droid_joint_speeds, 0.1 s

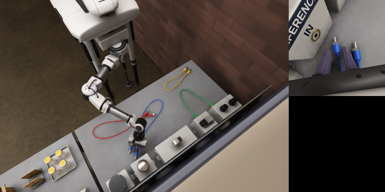R joints 63 99 -103 96 63 -74 90, 829 -250 33, 35 -43 -83, -77 -64 0, 28. Torso joints 621. Base. Camera 1042 -269 1177, -40 22 -89, 55 83 -5

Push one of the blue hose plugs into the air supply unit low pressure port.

[-0.05, -0.05, -0.12, -0.14, -0.04, 0.13, -0.02, 0.74, 0.014, 0.000, 0.000, 0.00]
